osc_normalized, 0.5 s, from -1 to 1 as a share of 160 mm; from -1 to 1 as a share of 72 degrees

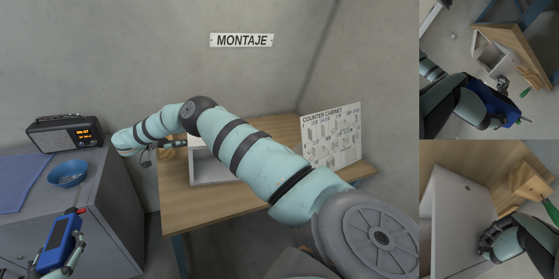R 537 -289 180, -47 -88 0, 67 -35 -65, 7, tips 12 28 104, 20 48 105, 5 47 105. L 397 98 176, 94 -35 0, 35 94 0, 37, tips 16 -12 104, 17 -61 106, 4 -61 105. Base. Head -38 35. Camera 93 -52 581, 61 -50 -61, -61 -79 4

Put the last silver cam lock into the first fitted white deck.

[0.000, -0.002, 0.000, 0.000, 0.000, 0.000, 0.31, -0.003, -0.104, 0.007, 0.001, 0.073, 0.004, 0.001, 0.103, 0.000, 0.000, 0.000, 0.000, 0.000, 0.000, 0.000, 0.46, 0.000, 0.000, 0.000, 0.000, 0.000, 0.000, 0.000, 0.000, 0.000, 0.000, 0.000, 0.000, 0.000, 0.000]
